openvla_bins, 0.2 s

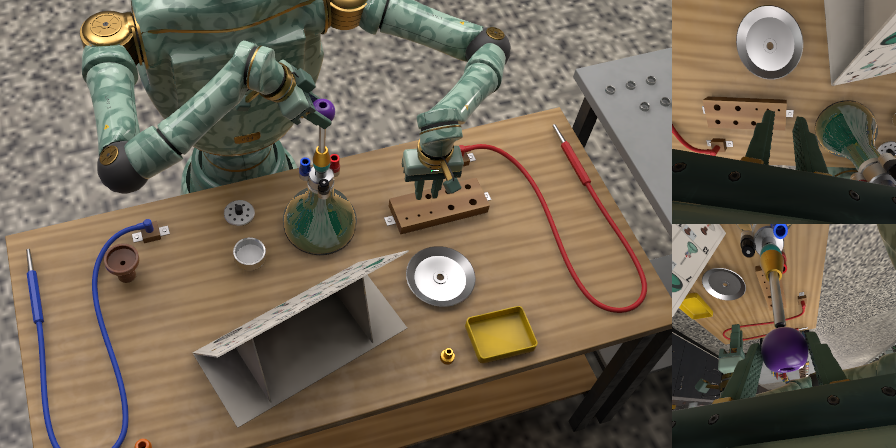R -33 -217 1705, 54 28 79, -35 -79 51, 49. L 185 -65 1802, -3 55 84, -99 8 -9, 22. Base. Camera 1719, 3 -55 -84

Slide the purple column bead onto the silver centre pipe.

129 130 132 128 128 128 102 128 128 128 128 128 128 51 128 128 128
